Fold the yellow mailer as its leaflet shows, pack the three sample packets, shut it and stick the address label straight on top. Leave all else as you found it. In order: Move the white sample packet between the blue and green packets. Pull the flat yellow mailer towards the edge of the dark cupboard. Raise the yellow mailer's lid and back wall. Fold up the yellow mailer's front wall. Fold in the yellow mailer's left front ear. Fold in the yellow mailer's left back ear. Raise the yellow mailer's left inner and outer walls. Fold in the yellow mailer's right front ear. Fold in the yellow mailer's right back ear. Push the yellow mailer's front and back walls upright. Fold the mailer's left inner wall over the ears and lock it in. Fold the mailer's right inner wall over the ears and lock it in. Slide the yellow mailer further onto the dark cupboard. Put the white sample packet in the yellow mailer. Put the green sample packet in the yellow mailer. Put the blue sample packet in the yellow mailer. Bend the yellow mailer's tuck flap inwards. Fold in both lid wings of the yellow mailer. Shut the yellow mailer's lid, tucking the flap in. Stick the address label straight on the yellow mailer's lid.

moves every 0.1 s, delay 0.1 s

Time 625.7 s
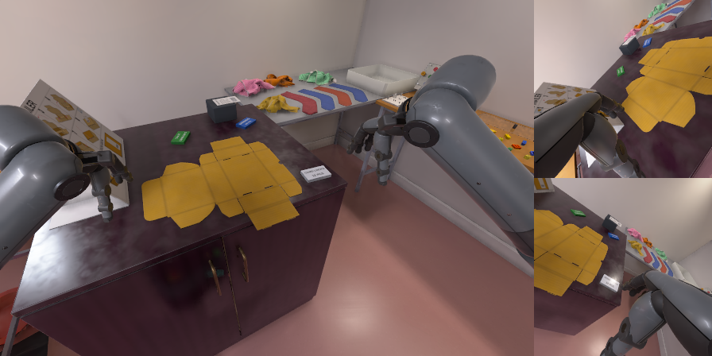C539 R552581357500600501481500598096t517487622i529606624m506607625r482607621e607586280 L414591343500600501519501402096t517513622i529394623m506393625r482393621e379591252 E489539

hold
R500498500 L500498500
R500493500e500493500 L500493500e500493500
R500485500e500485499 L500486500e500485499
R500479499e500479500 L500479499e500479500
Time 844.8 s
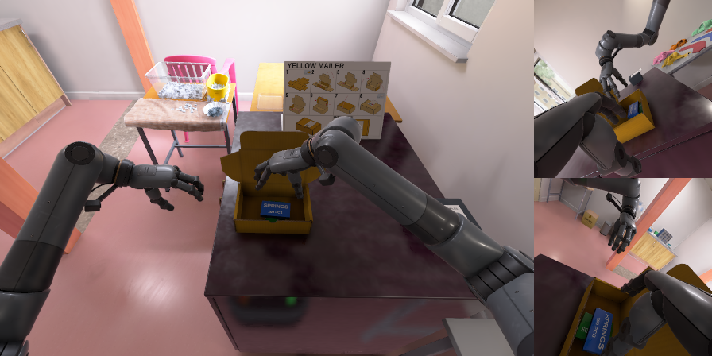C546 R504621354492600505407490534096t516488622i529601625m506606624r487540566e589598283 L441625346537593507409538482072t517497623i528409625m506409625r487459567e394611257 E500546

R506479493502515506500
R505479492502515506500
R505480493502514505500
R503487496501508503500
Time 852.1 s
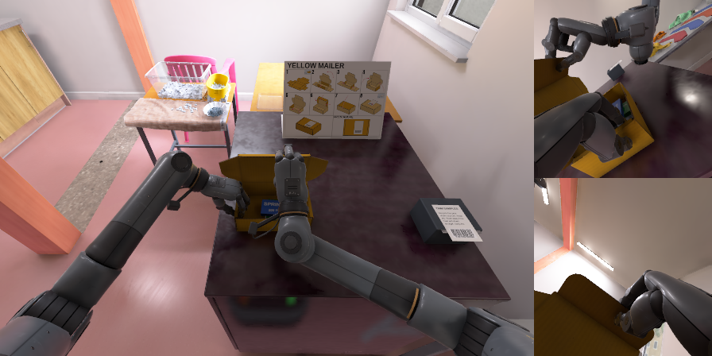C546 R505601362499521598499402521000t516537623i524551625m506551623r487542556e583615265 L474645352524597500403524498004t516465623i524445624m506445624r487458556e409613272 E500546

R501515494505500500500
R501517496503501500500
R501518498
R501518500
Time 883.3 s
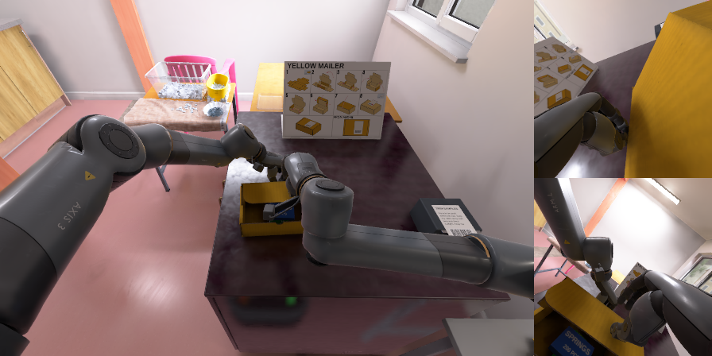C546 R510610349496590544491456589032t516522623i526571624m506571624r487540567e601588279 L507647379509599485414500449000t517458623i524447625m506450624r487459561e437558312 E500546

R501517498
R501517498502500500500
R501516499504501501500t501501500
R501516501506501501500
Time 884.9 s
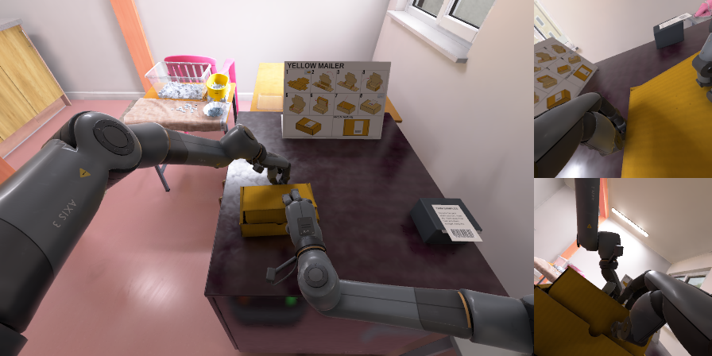C546 R510632344493567574493426567031t517524623i526571624m506571624r487540567e600601267 L507647378509599485414500449000t516458623i524447625m506450624r487459561e436557312 E500546

hold
hold
R501501499494500499500
R501501496488500499500e504494502
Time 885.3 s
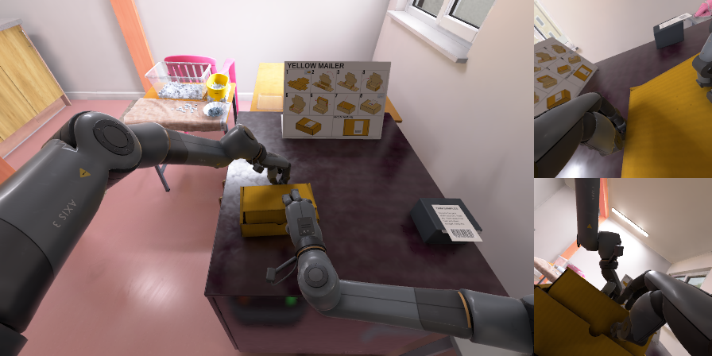C546 R510632344493567574493426567032t517522624i526571624m506571624r487540567e600601267 L507647378509599485414500449000t516458623i524447625m506450624r487459561e436557312 E500546

R501501494487500499500
R500502493488499499500 L500500499
R500506494492499499500
R501510496495500499500t500501500
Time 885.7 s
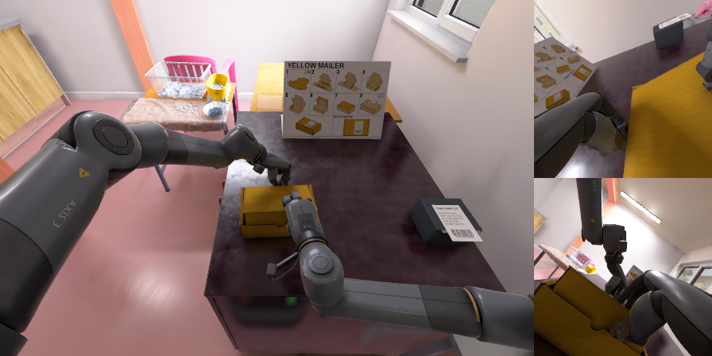C546 R511633341493580560492440579034t517522624i526572625m506572624r487540567e602598267 L507647377509598485414500449000t517458623i524447625m506450624r487459561e436557311 E500546

R501513496496500499500m500498500
R501513496497500500500i500498500
R501513496497501500500m500497500
R500512496497500500500
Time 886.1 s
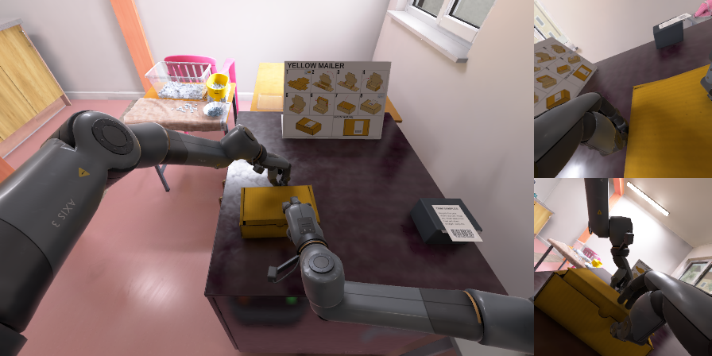C546 R511638339494583555491445583033t517523624i526572625m506573625r487540567e602599266 L507647377509598485414500449000t517458623i524447625m506450624r487459561e436557311 E500546

R500508497m500496499
Rm500495499
Ri500501500
Rm500494499
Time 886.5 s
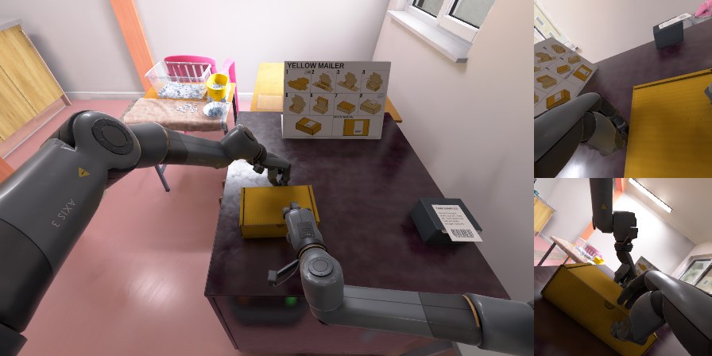C546 R511641338494585553491447584033t517523624i526571625m506573625r487540567e601600265 L507647377509599485414500449000t517458623i524447625m506450624r487459561e436557312 E500546

hold
R500502500m500494498
R500503500m500494498e499499503
R499502500
hold
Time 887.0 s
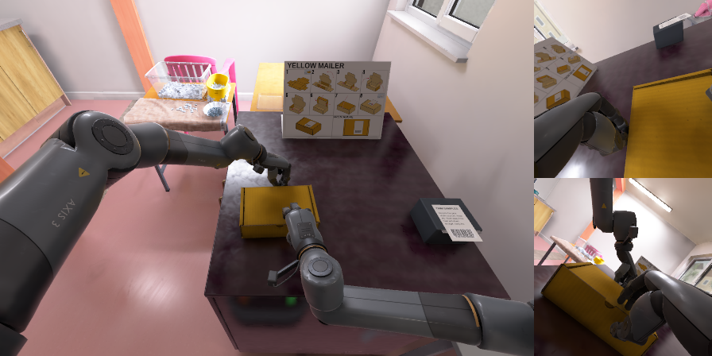C546 R511641338494585553491447584032t517523624i526571625m506571624r487540567e601600266 L507647377509599485414500449000t517458623i524447625m506450624r487459561e436557312 E500546

Rm500496499
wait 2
Re497511488
Re494521475
Re491525470
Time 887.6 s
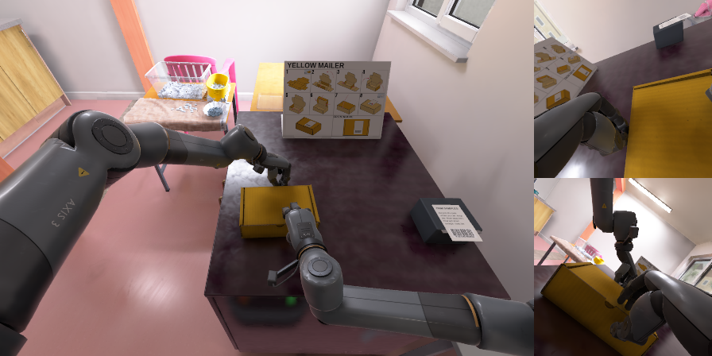C546 R511641338494585553491447584032t517523624i526571625m506571624r487540567e601602264 L507647377509599485414500449000t517458623i524447625m506450624r487459561e436557311 E500546

Re488525469
Rm500496500e485524468 Lt500497499
Re483523467
Rm500497500e480522467
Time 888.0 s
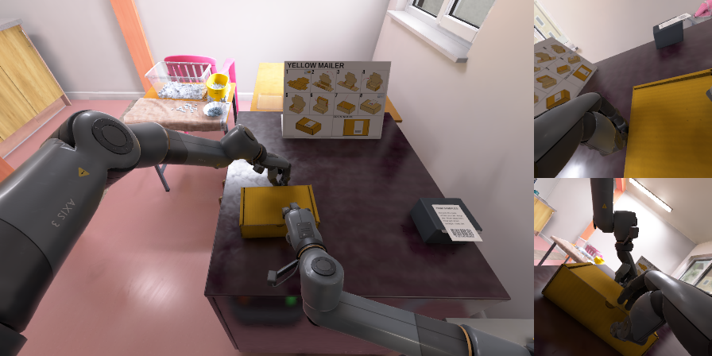C546 R511641338494585553491447584032t517523624i526571625m506571624r487540567e596612251 L507647377509599485414500449000t517458623i524447625m506450624r487459561e436557312 E500546

Re477520467
R501495501t500498500i500501500m500499500e482514477 L499489501500501500500
R501484501e492506493 L497471501
R501475501m500502500e499500503 L495461500500501500500
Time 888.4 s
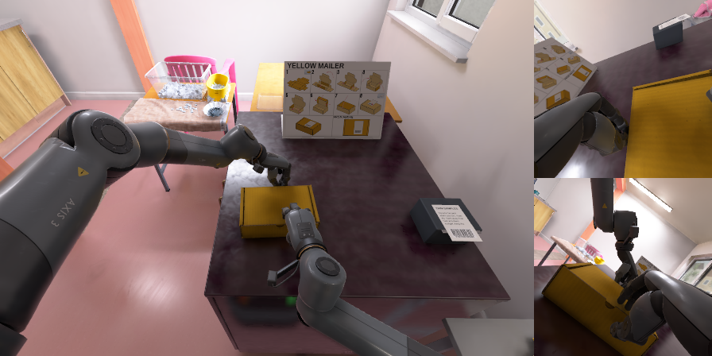C546 R511641338494585552491447584032t517522624i526572625m506569625r487540567e588620238 L507645377509599485414500449000t517458623i524447625m506450624r487459561e436555312 E500546

R501473499m500503500e501498506 L492462496501502500500
R510478495501501500500e508495498 L483472489503501500500
R523485490502501500500e518489485 L472482481504500500500
R534491486502501500500e527482474 L467487475505500500500
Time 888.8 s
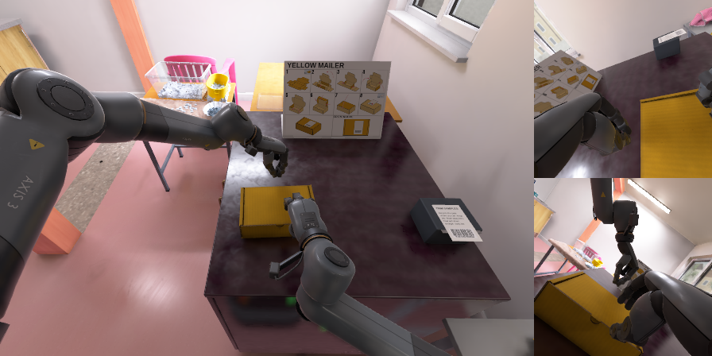C546 R513630337494585553491447584035t517521624i526572625m506572625r487540567e589619238 L502630375508599488413501451000t517458623i524447625m506450624r487459561e428542310 E500546

R541493483503502500500e530475467 L467489474506501500500
R544494482503502500500e529469463 L476492481505501500500
R544496482502502500500e526465461 L490497491
R544496483502502500500e522463460 L499501498500500501500
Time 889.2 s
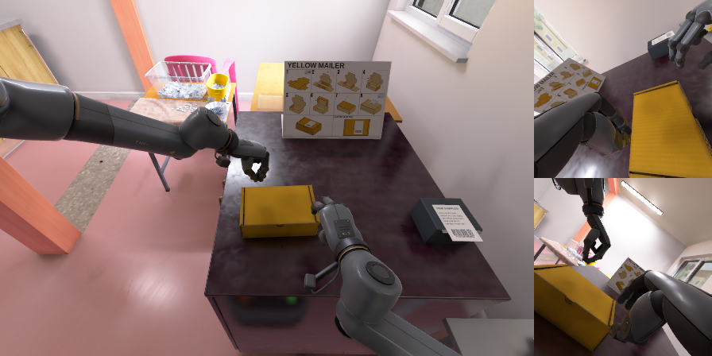C546 R530627330495583556493444582035t517521624i526572625m506572625r487540567e602608225 L489625366509600497413506451000t517458623i524447625m506450624r487459561e412533303 E500546

R544496484503501500500e512466455 L501502501
R543496483503501500500
R542495481503502499500
R542494481503502499500
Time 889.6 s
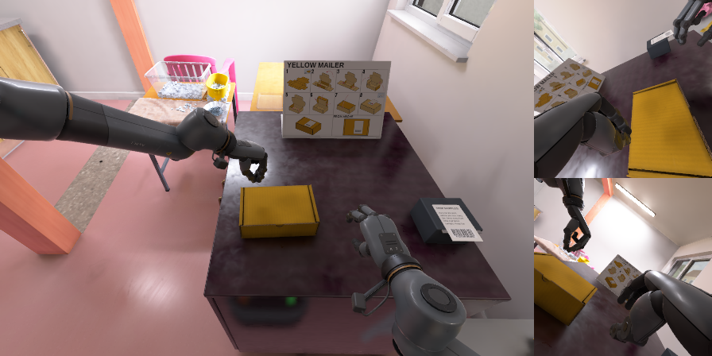C546 R549624322496581559495441580035t517521624i526572625m506572625r487540567e608592204 L488625366508600497413505451000t517458623i524447625m506450624r487459561e411533302 E500546

R543495482503502500500
R544496483503502500500
R545496483503502500500
R544496482502502500500e432525465
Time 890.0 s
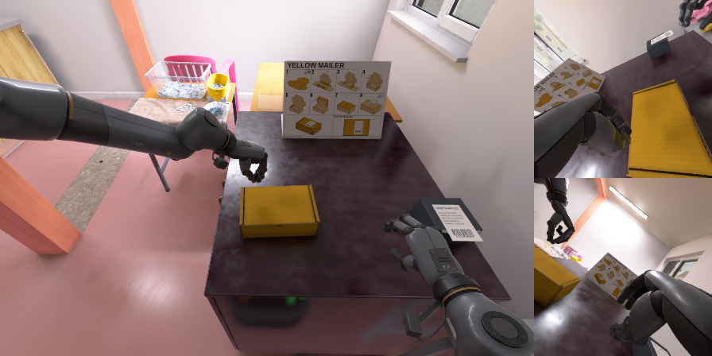C546 R568622314497578563496437578035t517521624i526572625m506572625r487540567e597585182 L489625366508600497413505451000t517458623i524447625m506450624r487459561e411533302 E500546

R543496481502502500500e435526480
R543497481502502500500e451520491
R543495483503501500500
R544495483503501500500
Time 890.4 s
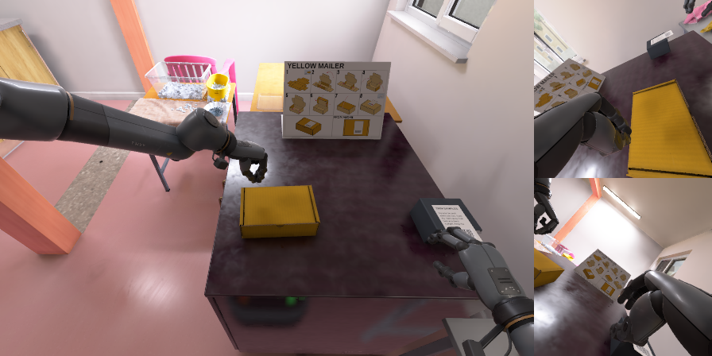C546 R588620306499576565498435576035t517521624i526572625m506572625r487540567e571595172 L489625366508600497413505451000t517458623i524447625m506450624r487459561e411533303 E500546

R544495483503502500500
R542496483503502501500
R541497485503501500500
R537501491504501500500
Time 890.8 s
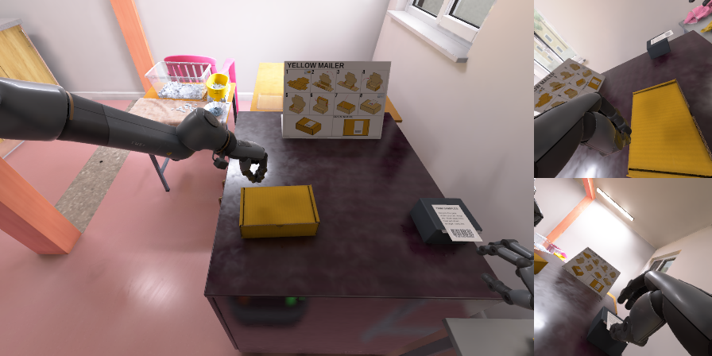C546 R607618298500573569500431573035t517521624i526572625m506572625r487540567e566598173 L489625366508600497413505451000t517458623i524447625m506450624r487459561e411533302 E500546

R531507498506502500500
R522515508507501500500
R512522517508501500500
R506527525510501499500e494530532
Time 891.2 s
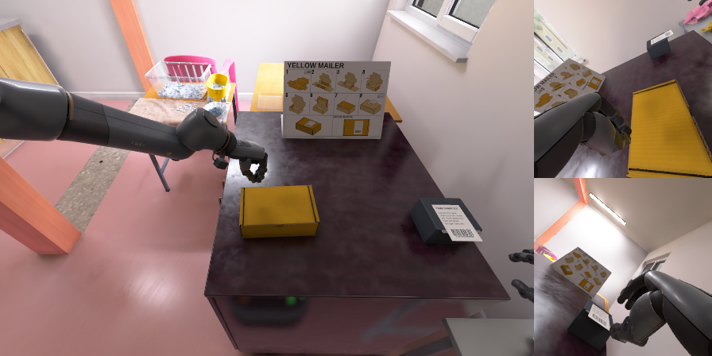C546 R621621298501567575501425567035t517521624i526572625m506572625r487540567e567606179 L489625366508600497413505451000t517458623i524447625m506450624r487459561e411533303 E500546

R502531530511501499500e496528534
R500524524508500500500e498519527
R499511511e498508512
Re499501502
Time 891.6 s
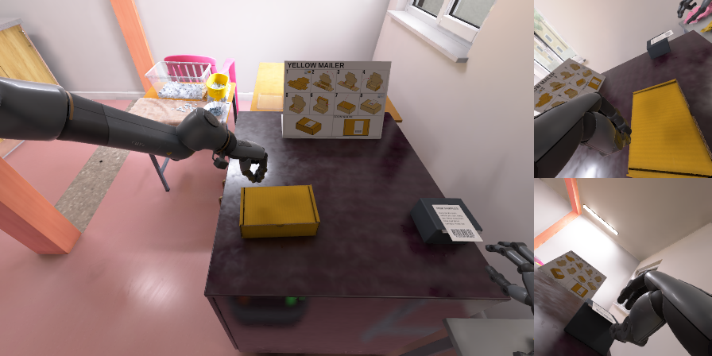C546 R622632309501555584501416555035t517521624i526572625m506572625r487540567e565617193 L489625366508600497413505451000t517458623i524447625m506450624r487459561e411533302 E500546

hold
hold
hold
R500505509e505501503
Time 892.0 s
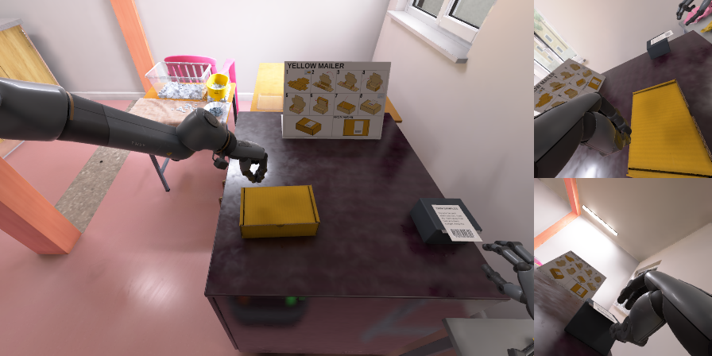C546 R622632310501555584501416555035t517521624i526572625m506572625r487540567e565618194 L489625366508600497413505451000t517458623i524447625m506450624r487459561e411533303 E500546

R499509517e510502507
R498509520e509504511
R498508519e505505512
R500506518e505505513
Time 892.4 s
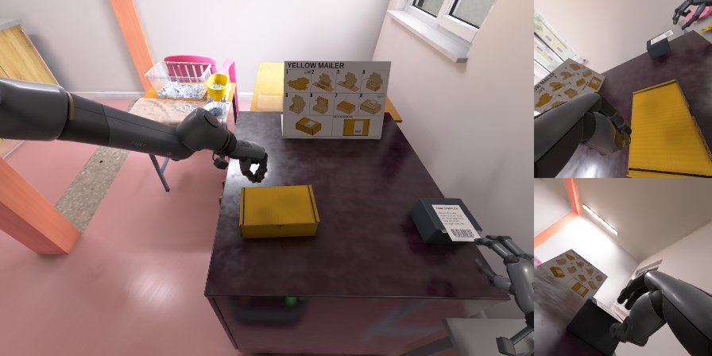C546 R622635316501555584501416555035t517521624i526572625m506572625r487540567e568619197 L489625366508600497413505451000t517458623i524447625m506450624r487459561e411533302 E500546

R500504518e505505513
R500504517e504505513
R500503515e503504512
R500501509e502502507
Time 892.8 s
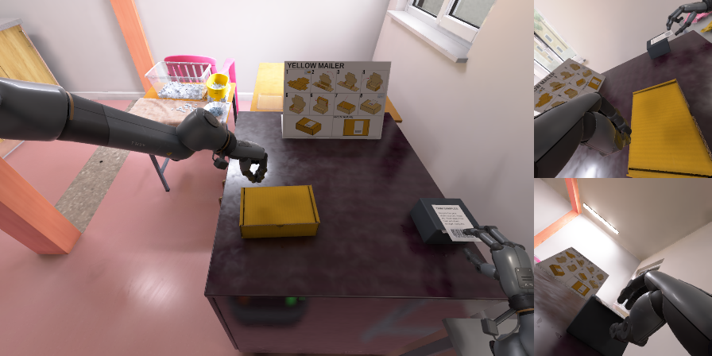C546 R622638324501555584501416555035t517521624i526572625m506572625r487540567e571621203 L489625366508600497413505451000t517458623i524447625m506450624r487459561e411533302 E500546

Re501501502
R500500499
hold
hold
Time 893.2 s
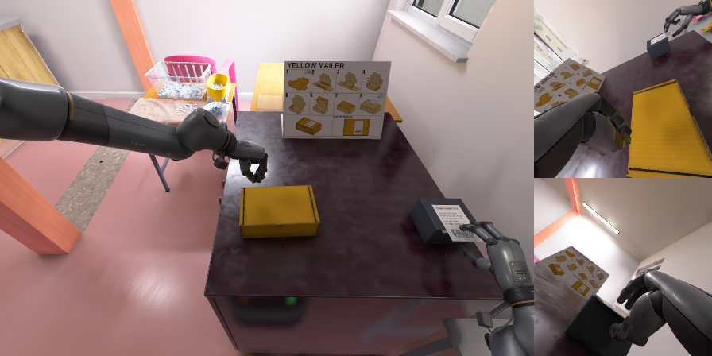C546 R622638326501555584501416555035t517521624i526572625m506572625r487540567e571622204 L489625366508600497413505451000t517458623i524447625m506450624r487459561e411533302 E500546

hold
Rt500507500i500495500m500495500
R500499500
Rt500506500i500495500m500495500
R500498500t500505500i500495500m500495500
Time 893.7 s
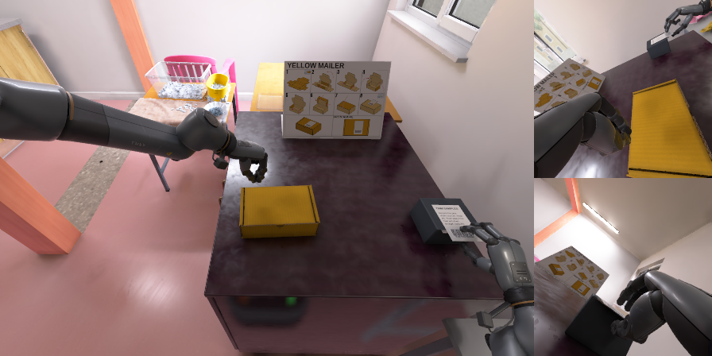C546 R622638326501555584501416555025t517527624i525568625m506568625r487540567e571622204 L489625366508600497413505451000t517458623i524447625m506450624r487459561e411533302 E500546

Rt500505500i500495500m500495500
R500499500t500505500i500495500m500495500
R500499500t500506500i499495500m500495500
R500498500t500505500i499495500m500495500
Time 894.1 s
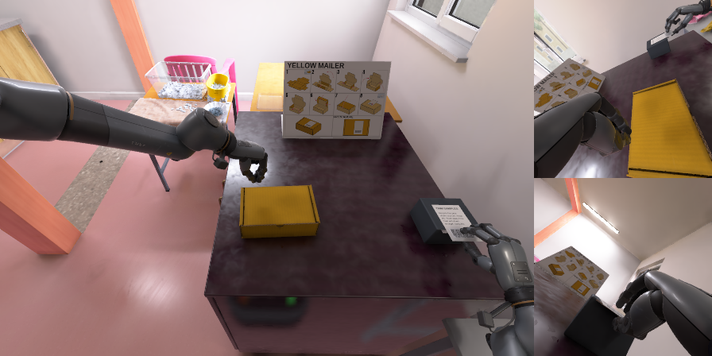C546 R622637326501555584501416555013t517532624i525562625m506562625r487540567e571621204 L489625366508600497413505451000t517458623i524447625m506450624r487459561e411533302 E500546

Rt500506500i499494500m500495500
R500499500t500506500i499494500m500495500
R500499501t500506500i499494500m500495500
Rt500503500
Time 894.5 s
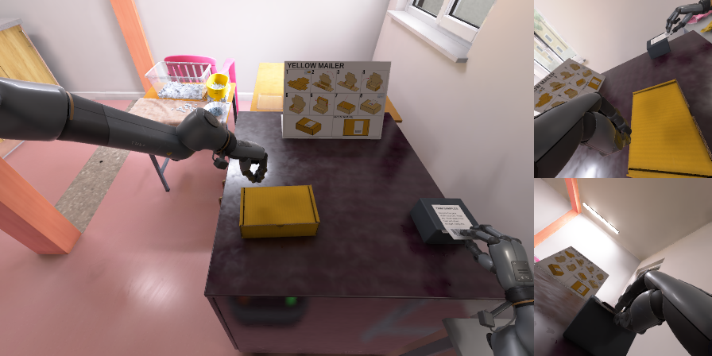C546 R622637326501555584501416555001t517539624i524556625m506556625r487540567e571621204 L489625366508600497413505451000t517458623i524447625m506450624r487459561e411533302 E500546

R500500501t501508497i500496498m500497498r500500499
R500500501t502516493i499493496m500494496r500500497
Rt503521491i499490495m500491495
Rt503518492m500491495r500500497
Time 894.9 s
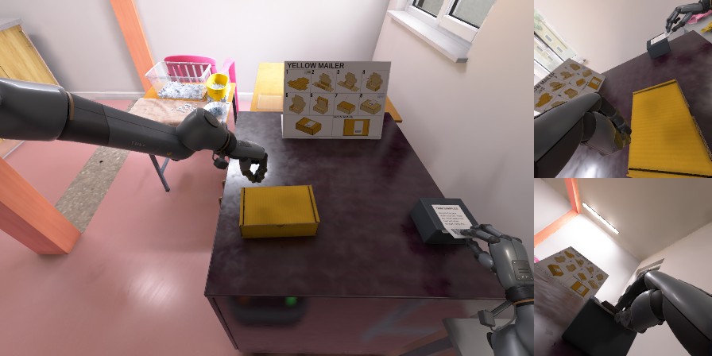C546 R622636326501555584501416555000t517541623i524555625m506555624r487540565e572621204 L489625366508600497413505451000t517458623i524447625m506450624r487459561e411533302 E500546

R500499500r500500497
R500491502r500500497
R500482504r500500497
R500477504t502516494i499490496r500500497
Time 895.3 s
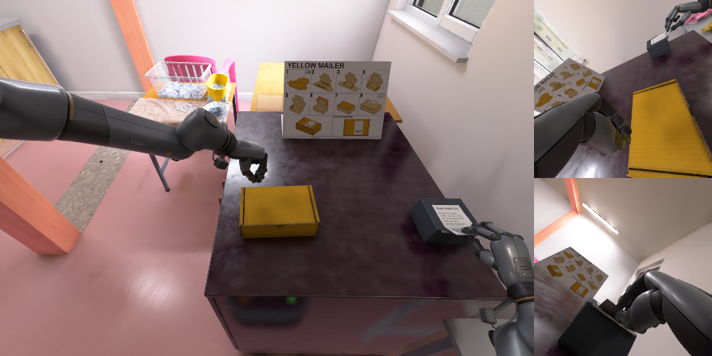C546 R622634327501555584501416555000t517543623i524554624m506555624r487540561e572621204 L489625366508600497413505451000t517458623i524447625m506450624r487459561e411533302 E500546

R500473505
R500470504r500501498
R500467502501500500500
R499465494
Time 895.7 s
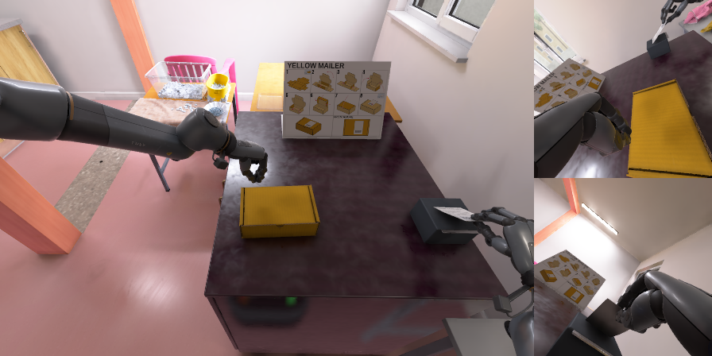C546 R622622329501555584501416555000t517543623i524555624m506554624r487541558e578618202 L489625366508600497413505451000t517458623i524447625m506450624r487459561e411533302 E500546

R496465487r500501499
R486472489
R474481495
R463490503500499500500
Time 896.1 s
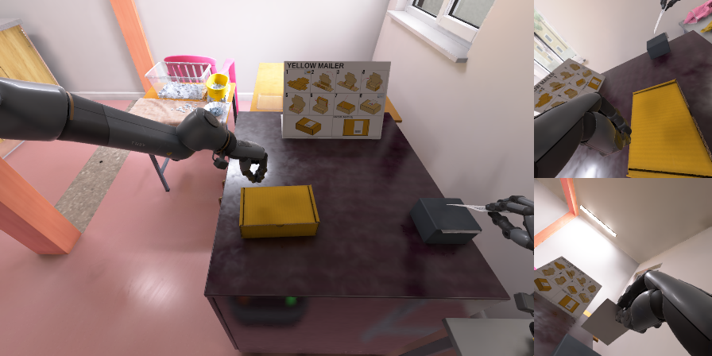C546 R617608325501554584501416554000t517543623i524555624m506554624r487542557e581612195 L489625366508600497413505451000t517458623i524447625m506450624r487459561e411533303 E500546

R455497510
R452501513500499500500
R452501512
R453501511500499500500
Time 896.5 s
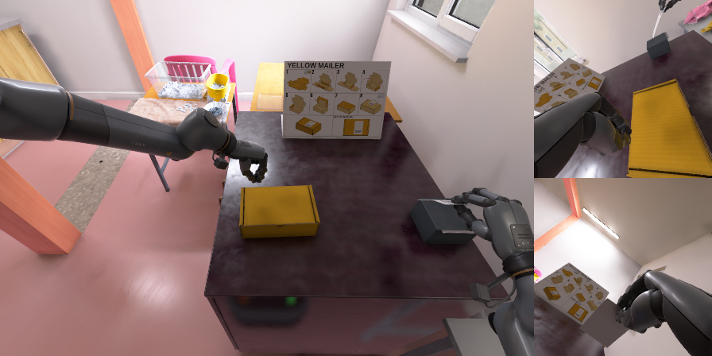C546 R598607329501555584500416555000t517543623i524555624m506554624r487542557e577612192 L489625366508600497413505451000t517458623i524447625m506450624r487459561e411533302 E500546

R453500511
R452500512500499500500
R452500512500498500500
R452501512
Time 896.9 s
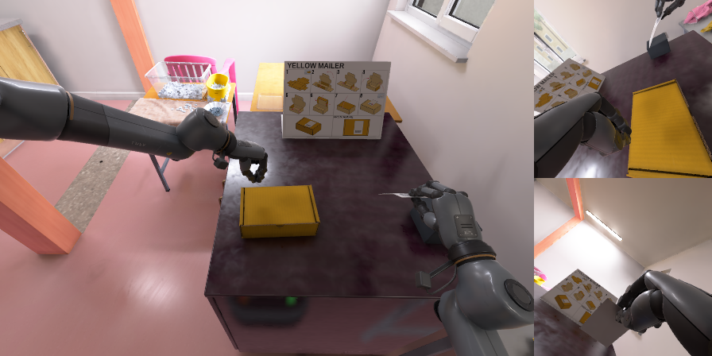C546 R577607334500554584500416554000t517543623i524555624m506554624r487542557e573615194 L489625366508600497413505451000t517458623i524447625m506450624r487459561e411533303 E500546

R452501512e494510514
R453500512500499500500e495510516
R453500512e494511518
R452501511500498500500e491511519
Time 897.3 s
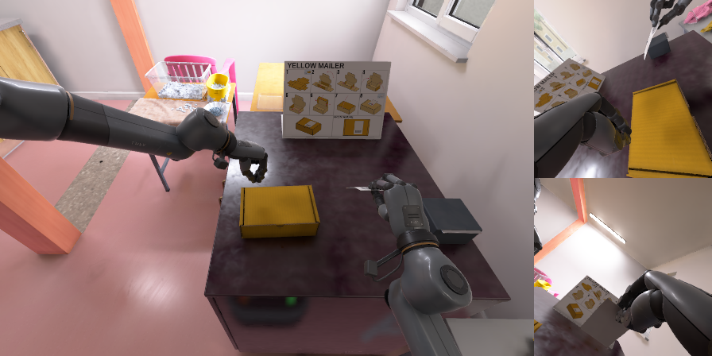C546 R555607340499554584499416554000t517543623i524555624m506554624r487542557e570620200 L489625366508600497413505451000t517458623i524447625m506450624r487459561e411533302 E500546

R452501511e489512521
R453501512e485512522
R452501512e490510526
R452500512500498501500e494509528
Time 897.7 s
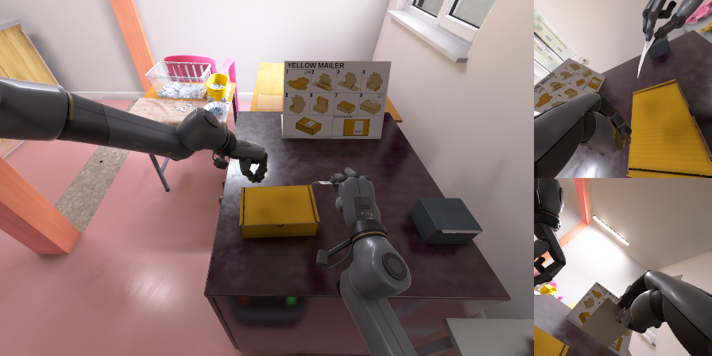C546 R534608345498554584498416554000t517543623i524555624m506554624r487542557e564625209 L489625366508600497413505451000t517458623i524447625m506450624r487459561e411533302 E500546

R453501511e497508531
R455505511e499506532
R461512509e498504527
R475524506500499500500e500502514
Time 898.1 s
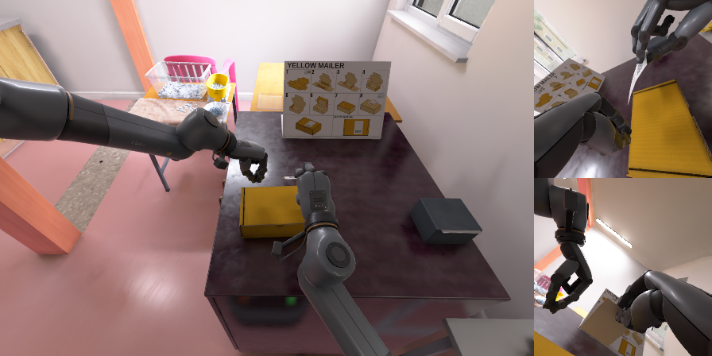C546 R514609350497554584498416554000t517543623i524555624m506554624r487542557e562629223 L489625366508600497413505451000t517458623i524447625m506450624r487459561e411533302 E500546

R489532502e505500504
R497522500
Rt503515494i499489495
hold
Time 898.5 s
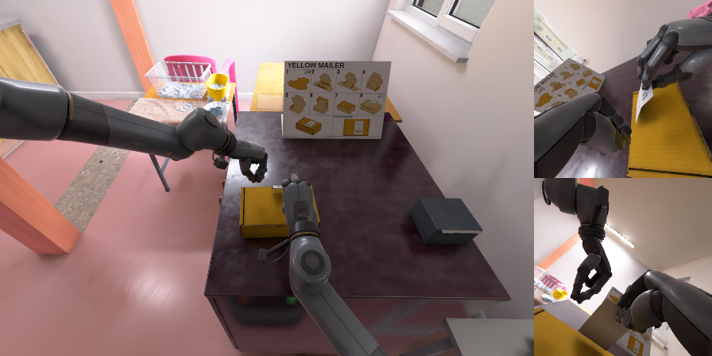C546 R509619351496554584498416554000t517543623i524555624m506554624r487542557e563629227 L489625366508600497413505451000t517458623i524447625m506450624r487459561e411533302 E500546

hold
R501507495
R502514490
R502517489
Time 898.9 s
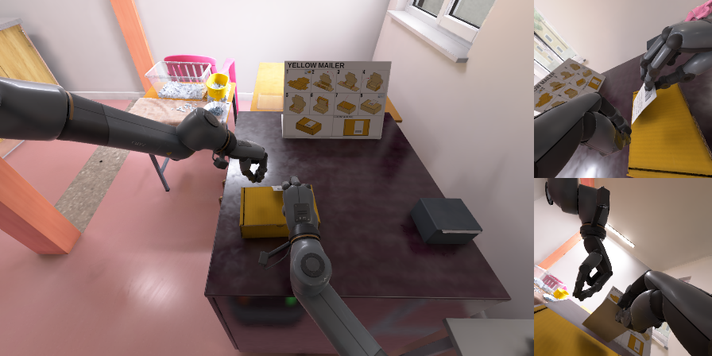C546 R509621349496554584498416554000t517543623i524554624m506554624r487542557e564629226 L489625366508600497413505451000t517458623i524447625m506450624r487459561e411533302 E500546

R501515489
R500509493
hold
hold
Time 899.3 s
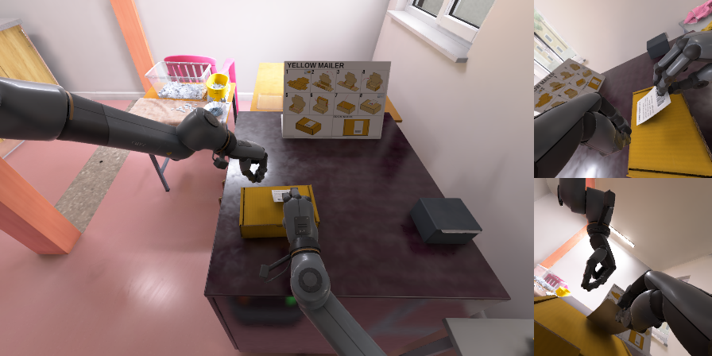C546 R509626346496554584498416554000t517543623i524554624m506554624r487542557e568628223 L489625366508600497413505451000t517458623i524447625m506450624r487459561e411533302 E500546

hold
R500503500 L516505501
R500507500500499500500 L529509501
R500510501501499500500 L522507501
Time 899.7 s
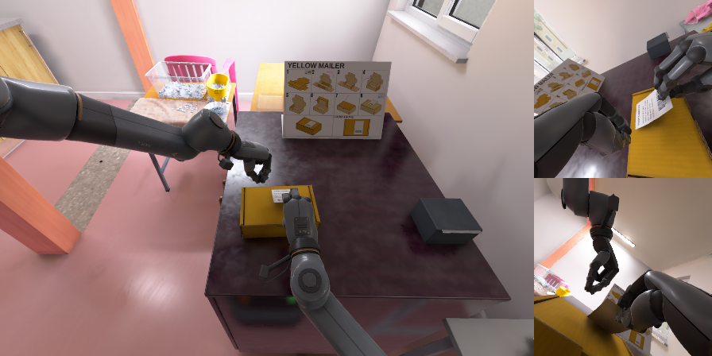C546 R509627346496554584497416554000t517543623i524554624m506554624r487542557e568628224 L493626366508600497413505451000t517458623i524447625m506450624r487459561e414534304 E500546

R500510501501499500500 L508502501500499500500
R499509499
R498508497 L498499499
R498507497
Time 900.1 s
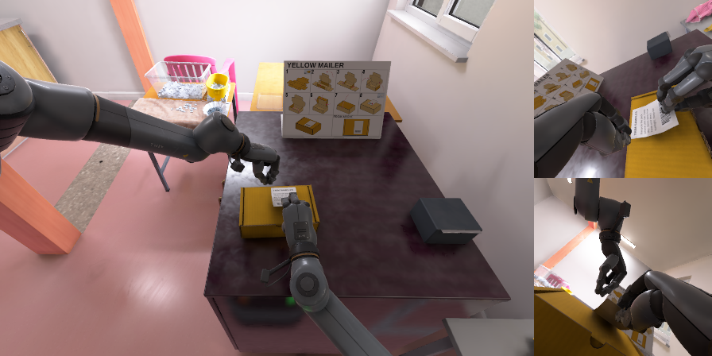C546 R509632346495553584497415553000t517543623i524554624m506554624r487542557e571627225 L497627366508600497413505451000t517458623i524447625m506450624r487459561e417535305 E500546

R500507498
hold
hold
hold
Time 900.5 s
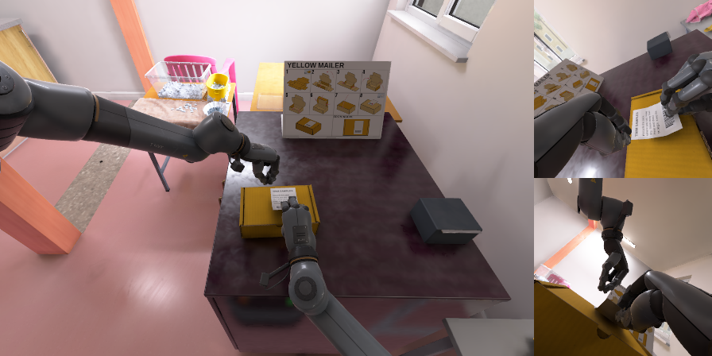C546 R509634345495553584497415553000t517543623i524554624m506554624r487542557e571627225 L497627366508600497413505451000t517458623i524447625m506450624r487459561e417535305 E500546

hold
hold
L515506498
L529513497
